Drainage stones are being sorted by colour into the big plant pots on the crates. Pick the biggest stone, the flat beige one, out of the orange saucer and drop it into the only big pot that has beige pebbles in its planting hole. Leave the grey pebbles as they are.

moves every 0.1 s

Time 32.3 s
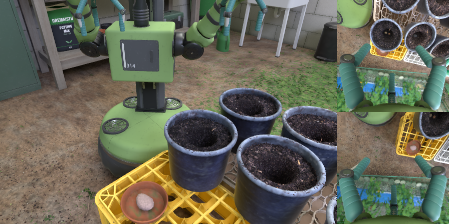C534 R454545415500600500600500493102e418512470 L543543408500600500600500493102e560520467

hold
L501500500
L504500502500498500500
L510500505499495500500
L518501509499491499500
L526503513499488499500
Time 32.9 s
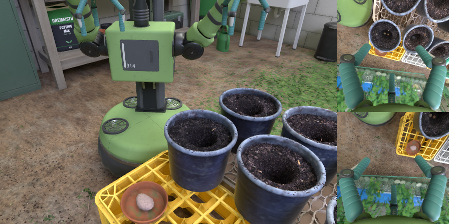C534 R454545415500600500600500493102e418512470 L547543410500600499600500499102e562520468

L534505517499484499500
L540508522499481500500e525507528
L545512526499478500500e528510532
L547518530500476501500e531515535
L548525532500474502500e535522536
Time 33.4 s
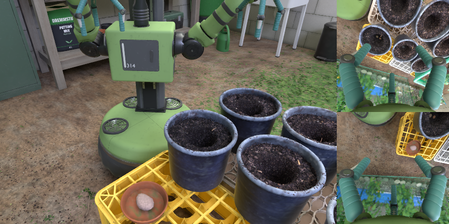C534 R454545415500600500600500493102e418512470 L563547419501600498596500527102e572524479

L546533533501473503500e537528536
L542540533502474505500e537534535
L534548531503475505500
L526554528504477506500
L515559523504480506500
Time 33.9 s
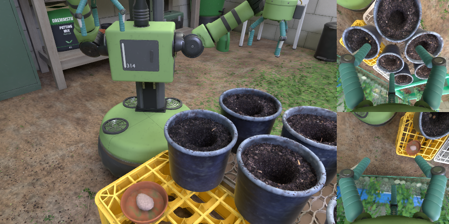C534 R454545415500600500600500493102e418512470 L577563431495600499582505556102e587538493

L504561517504483506500
L492561511504486506500e526557505
L481559505504489505500e521555495
L471555500503493504500e517555487
L462550496501496502500e512551479
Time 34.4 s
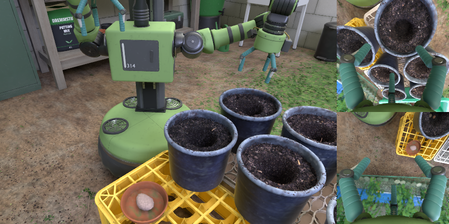C534 R454545415500600500600500493102e418512469 L573589435486599503569508572102e597560496

L455543494e509548475
L451536493498501499500e505542468
L450529492497503498500e500537465
L450523493495504497500e496530463
Re499498501 L452518494494505497500e494522464
